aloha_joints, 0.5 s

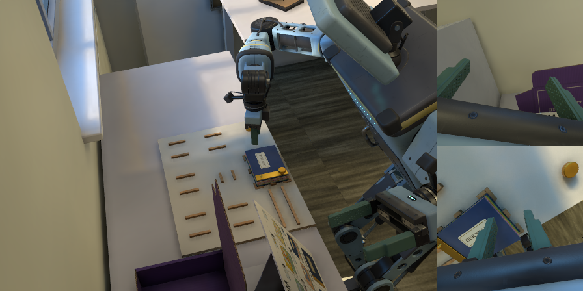R joints 101 59 -77 132 -99 94 96, 384 -242 858, 0 0 -100, -41 -91 0, 40. L joints 49 63 42 136 -120 82 1, 430 464 1247, 99 7 -8, 3 -90 -44, 110. Torso joints 375. Base. Camera 693 872 1855, -12 -74 -66, -97 23 -8
[0.853, 1.105, 0.730, 2.375, -2.100, 1.433, 0.020, 1.00, 1.755, 1.031, -1.339, 2.300, -1.728, 1.647, 1.671, 0.36, 0.375, 0.000, 0.000, 0.000]

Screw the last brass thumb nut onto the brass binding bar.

[0.853, 1.105, 0.729, 2.374, -2.101, 1.433, 0.021, 1.00, 1.706, 1.338, -1.311, 2.274, -1.707, 1.549, 0.846, 0.36, 0.375, 0.000, 0.000, 0.000]
